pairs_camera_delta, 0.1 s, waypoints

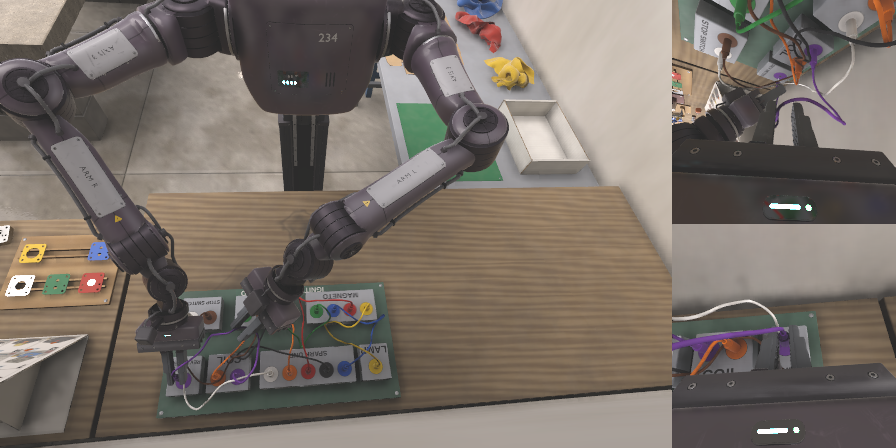R -316 305 689, 0 97 23, -99 3 -11, 11. L -179 199 657, -64 67 37, 57 74 -36, 18. Base. Camera 1722, 9 -49 -87

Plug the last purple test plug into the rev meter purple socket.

R: position x=+0 y=+1 z=+1 grip=-11 | L: position x=+0 y=+0 z=+0 rotation rx=+0.0 ry=-0.1 rz=+0.0 | base forward=+0 left=-1 turn_left=+0.0
